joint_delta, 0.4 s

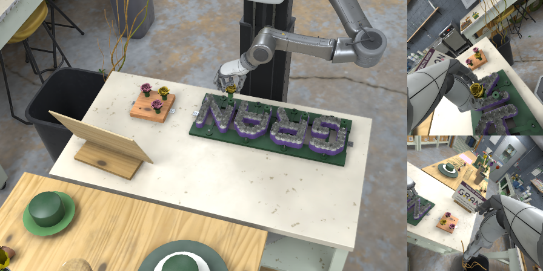R joints 13 110 25 130 -78 79 -129, 384 -301 468, 0 0 -100, 100 0 0, 104, tips 9 -10 133, 25 112 135, 7 113 135, -11 113 131. L joints 53 53 -63 130 65 -56 7, 504 59 161, 1 -1 -100, -23 97 -1, 35, tips 14 -24 134, 26 -76 136, 7 -76 135, -11 -47 60. Torso joints 871. Base. Camera 1744 552 1460, -58 -29 -76, -39 92 -5

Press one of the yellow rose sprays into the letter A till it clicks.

R499503499498501499498500 L461669518539669571295485t502476493i499515497m500511496r500501500 T499 B500500500
